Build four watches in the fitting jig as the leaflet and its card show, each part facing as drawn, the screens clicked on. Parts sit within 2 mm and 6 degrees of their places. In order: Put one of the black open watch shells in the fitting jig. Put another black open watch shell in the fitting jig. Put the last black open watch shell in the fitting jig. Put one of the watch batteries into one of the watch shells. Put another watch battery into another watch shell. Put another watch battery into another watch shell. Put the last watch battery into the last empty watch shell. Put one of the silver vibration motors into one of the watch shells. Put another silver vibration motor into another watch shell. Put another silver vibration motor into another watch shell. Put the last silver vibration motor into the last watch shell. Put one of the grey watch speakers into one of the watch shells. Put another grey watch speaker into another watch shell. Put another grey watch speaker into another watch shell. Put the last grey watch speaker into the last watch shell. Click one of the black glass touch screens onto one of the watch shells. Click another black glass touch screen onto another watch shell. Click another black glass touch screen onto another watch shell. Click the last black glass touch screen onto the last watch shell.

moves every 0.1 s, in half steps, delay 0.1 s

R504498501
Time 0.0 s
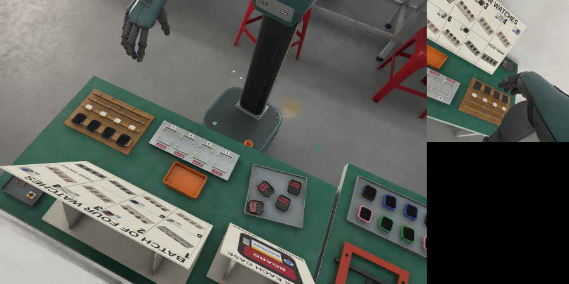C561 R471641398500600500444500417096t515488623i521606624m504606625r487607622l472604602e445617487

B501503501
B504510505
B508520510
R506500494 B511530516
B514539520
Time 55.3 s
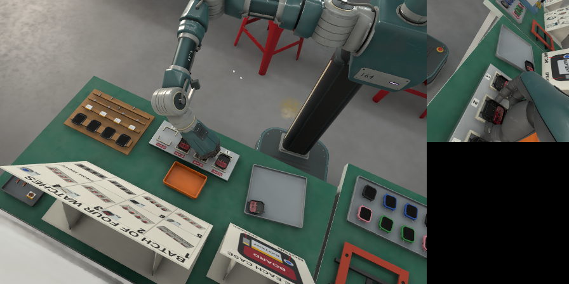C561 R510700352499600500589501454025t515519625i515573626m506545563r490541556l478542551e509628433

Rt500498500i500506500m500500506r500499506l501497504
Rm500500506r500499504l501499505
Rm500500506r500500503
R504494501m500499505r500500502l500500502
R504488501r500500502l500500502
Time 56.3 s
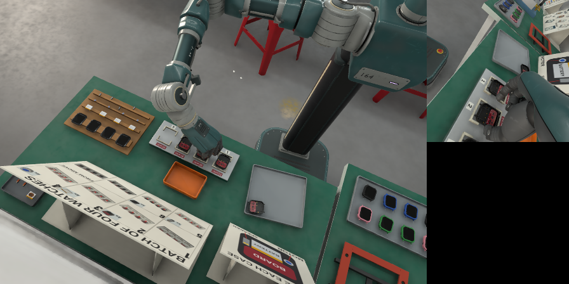C561 R510695351499600499590501456029t515516625i515578626m506543574r490540565l478539559e509628434

R537488463500466500500
R543492455502450501500
R546496452500438500500
R550498448501432498500
R549500450501428498500e504484386
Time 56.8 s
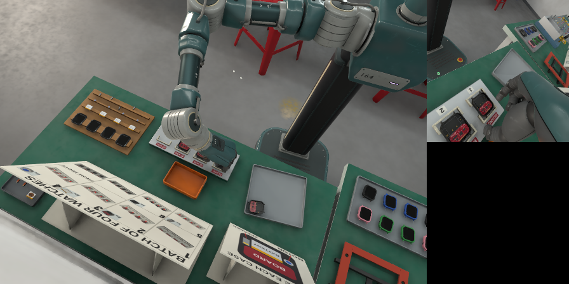C561 R521693339499600499600501498029t515516625i515577626m506543574r490540566l479539560e506625416

R548500452500428500500
R548498452500428500500
R548500452500428500500
R549500450500428500500
R549502450500428500500
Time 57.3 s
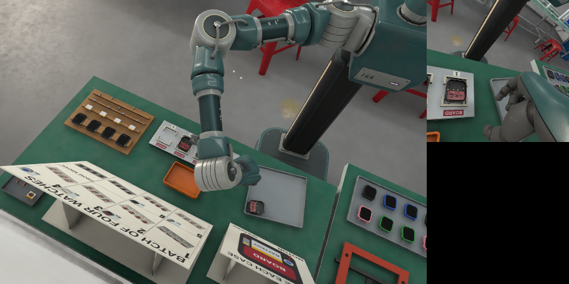C561 R533693326500600500579500561029t515516625i515577626m506543574r490540566l479539560e510622387

R546504452500428500500e547494404
R543508457500432500500
R538510464499438502500
R530514472499450502500
R524516478500464500500
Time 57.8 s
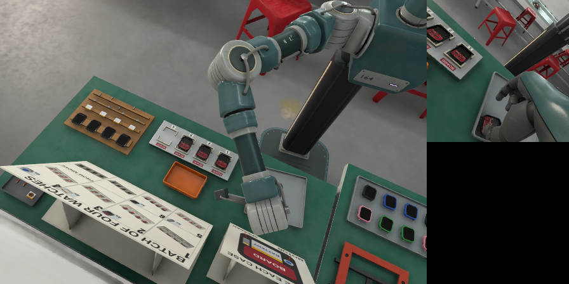C561 R544695314500600500528500596029t515516625i515577626m506543574r490540566l479539560e522622363

R517514484500478500500
R514510490
R508506496
hold
hold
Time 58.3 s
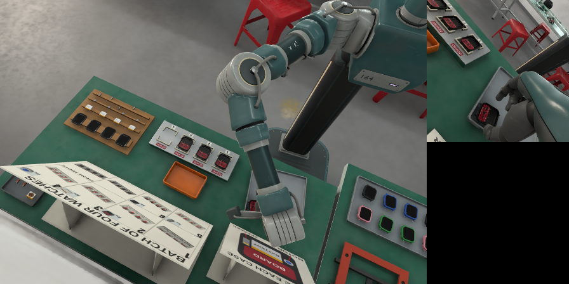C561 R547698310500600500514500599029t515516625i515577626m506543574r490540566l479539560e527623357

R502498501498498499500
hold
R502498501500500500500
hold
Rt500503500i500497500
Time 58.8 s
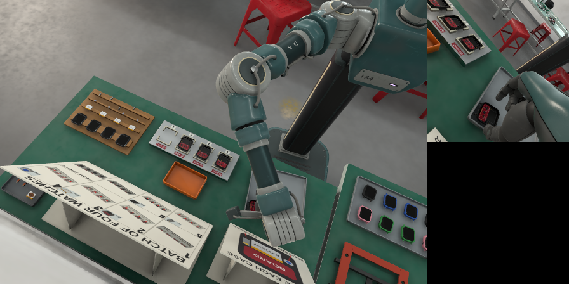C561 R547698310500600500514500599029t515516625i515577626m506543574r490540566l479539560e527623357

R508500502499498502500t500505500i500495500
R511502499t500505500i500495500
R513504498500496500500t500505500i500495500
R509504499t500505500i500495500
R504504501t500505500i500494500
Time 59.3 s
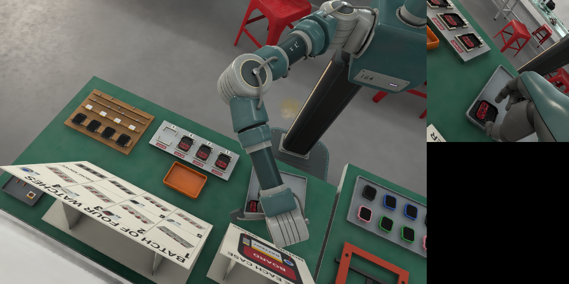C561 R549699310500600500512500599020t515522625i515571626m506543574r490540566l479539560e528624356

R501504503t500505500i500494500
R501504503t500505500i500494500
R502504501t500505500i500494500
R504506501t500505500i500494500
R504506501t500505500i500494500
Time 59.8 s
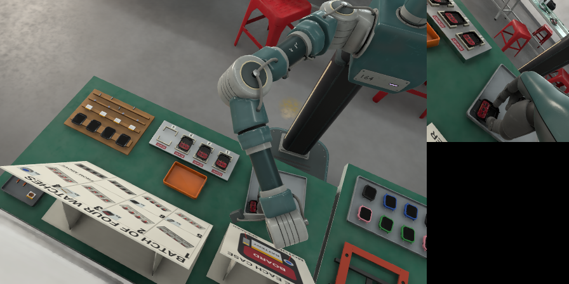C561 R549700310500600500512500599008t515530625i516562626m506543574r490540566l479539560e528624356

R501506503t500505500i501494500
R501498503t500506500
Rt500504499i500497499
Rt500506498i500494498m500500498r500501498l500500498
Rm500500497r500500497
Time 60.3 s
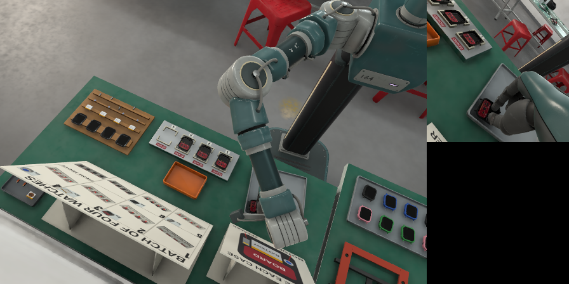C561 R549701310500600500512500599000t515537624i516555625m506543574r490540566l479539560e528625356

Rm500500497r500500497l500500497
Rm500500497r500500497
Rt501504499i501496499m500500497r500501498l500501498
Rt500499501i500503501m500500504r500500504l500500503
R503500505m500499504l501499503
R503500509i499503501m500500504r500499503
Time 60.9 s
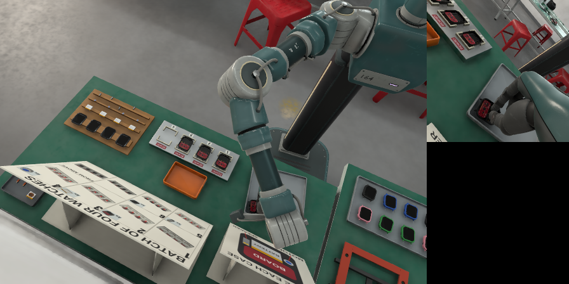C561 R549700310500600500512500599000t515539624i517552625m506543570r490540562l478540557e528625356

R502498513r500500501l500500501
R504498514
R504498514
R505498512
R503498509
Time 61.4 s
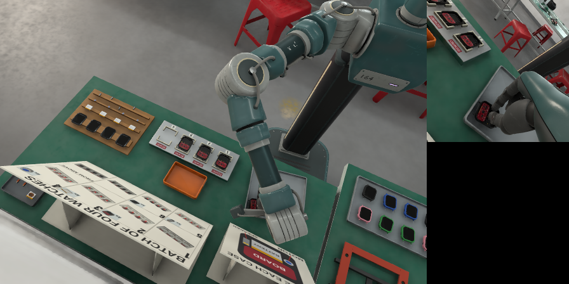C561 R549701313500600500511500599000t515538624i516555626m506543574r490540566l479539560e526624358

R503496505
R501494503
R502488501
R502484501t500497500i500503500
R502482501t500492500i499508500
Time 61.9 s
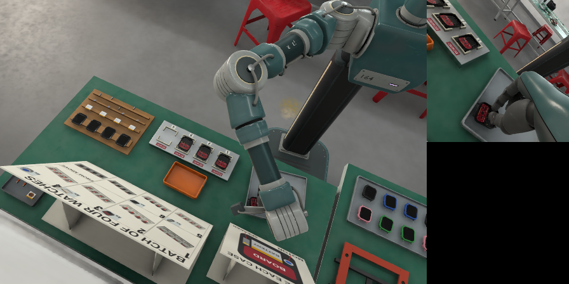C561 R549699314500600500512500599000t515538624i516555626m506543574r490540566l479539560e525624359

R501482503t500487500i499514500
Rt500483500i499517500
Rt500485500i499515500
hold
Rt500496500
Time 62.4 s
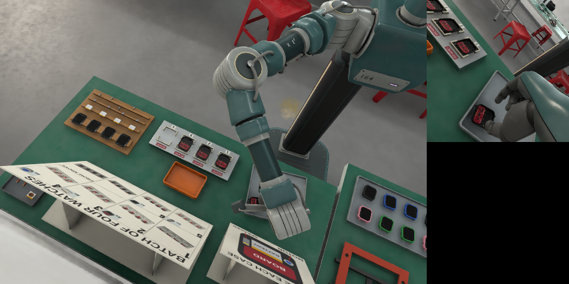C561 R549696314500600500512500599023t515521625i515574626m506543574r490540566l479539560e525622359

hold
hold
R499514497500496500500t500502500i500498500
R496526492500492500500
R497524495
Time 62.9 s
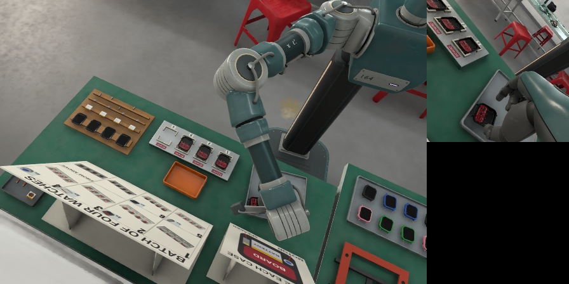C561 R549698313500600500510500600028t515517624i515577626m506543574r490540566l479539560e525623359

R502514501
R503508505
R503506505
R503506503
R503506503
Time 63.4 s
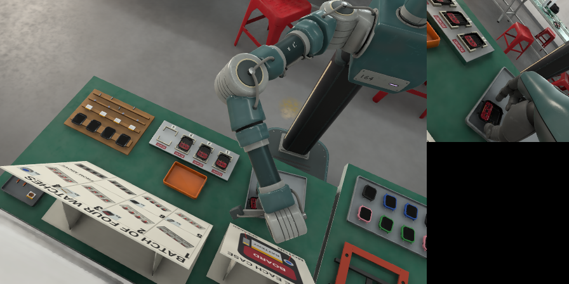C561 R548702313500600500508500600026t515518624i515576626m506543574r490540566l479539560e526625358

R501504503
hold
hold
Rt500503500i500495500
Rt500505500i500493500
hold
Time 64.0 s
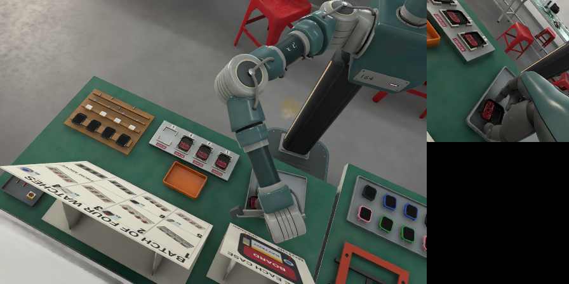C561 R548703314500600500508500600024t515520624i515574626m506543574r490540566l479539560e526626358

Rt500501500i500496499
Rt500505499i501492498m500500499r500500499l500500499
Rt501509498i502490498m500500497r500500497l501500497
Ri501491498
Rm500500497r500500497l501501497
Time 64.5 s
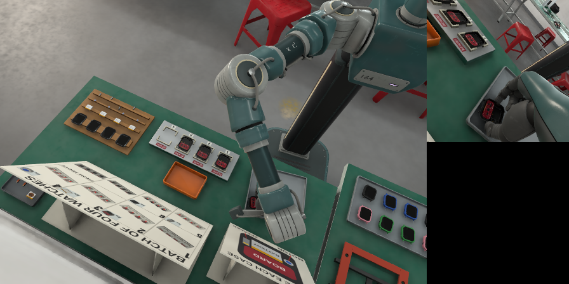C561 R548703313500600500508500600020t515522624i515570625m506543572r490540564l479539558e526626358

Rm500500497r500500497l501500498
Rm500500497r500500497l500500498
Rm500500497r500500497l500500498
R501496503
R496482507m500500497r500501497l500501498
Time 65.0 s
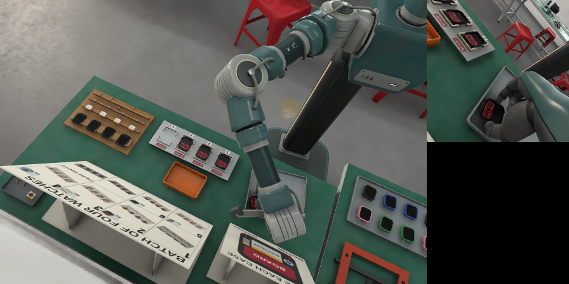C561 R548703313500600500508500600020t515522624i515570625m506543567r490540560l479540554e526626358

R488466513500498500500
R466460529500492500500m500500497l500501498
R444462545499484502500m500501498r500501499
R427476561500476500500
R419488567500468500500e462486570
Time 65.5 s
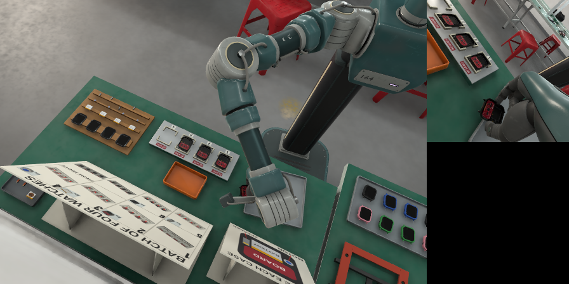C561 R539695321500600499500501600021t515522624i515570625m506544564r490541557l478541552e521621365

R415496570500462500500m500501499r499501499l500501499e464486575
R415498570499458502500
R413498569501456503500
R414498568502454501500
R419498567502454501500
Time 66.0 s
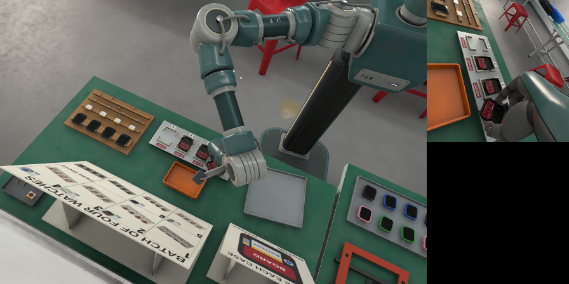C561 R515694339501600500463501593021t515522624i515570625m506545563r490542556l478542551e510619387

R421498566499456502500
R427498559499456502500
R433498555501456503500
R439498548501456503500
R447500544499456502500
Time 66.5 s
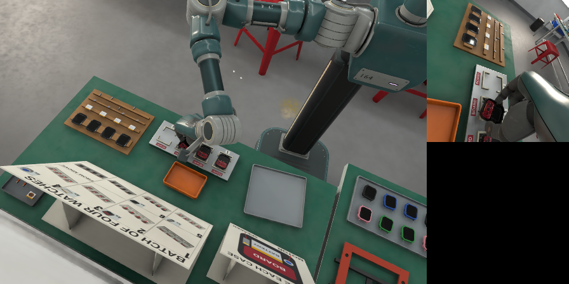C561 R494694355501600500429501570021t515522624i515570625m506545563r490542556l478542551e506622413

R455504538499462502500
R460506534499470502500
R469508526500480500500
R476508522500488500500
R483508516
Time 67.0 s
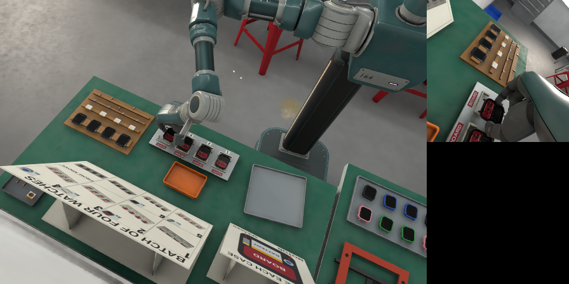C561 R483696364501600500412501547021t515522624i515570625m506545563r490542556l478542551e508628432

R488506511
R496502507
R501498504499500502500
hold
R502498501
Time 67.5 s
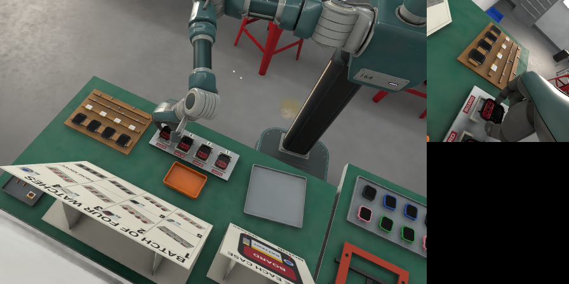C561 R481697366501600500411500546021t515522624i515570625m506545563r490542556l478542551e509629435

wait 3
R504502499497500501500
R504508499497498503500t499509498r500501500
R504508501
R502506501
R502506501
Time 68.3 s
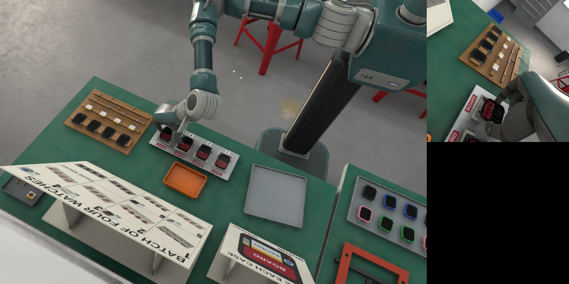C561 R481699366499600499411500545021t514522624i515570625m506545563r490543556l478542551e509630435

R502508501
R504508501
R504506501t502509499
R502506501
R502498501
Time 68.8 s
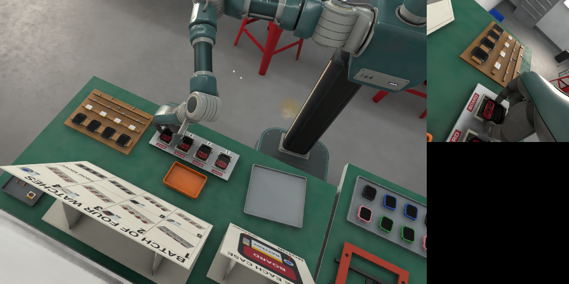C561 R481701365499600499411500545021t514522624i515570625m506545563r490543556l478542551e509629434

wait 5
Rt500505499i501495499
Rt500501500i500499500
Rt500499500i500501500
Rt500498500i500501500
Rt500498500i500502500
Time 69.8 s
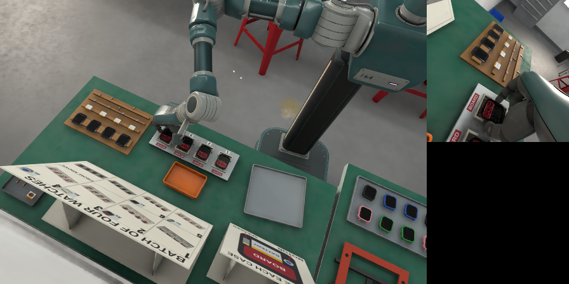C561 R481701365499600499411500545023t515521624i515572625m506545563r490543556l478542551e509629434

Rt500497500i500503500
Rt500495500i500504500m500499504r500498502l500499501
Rm500499506r500499504l501498505
Rt500498500m500500506r500497505l500499504
Rm500500506r500499506l501498504
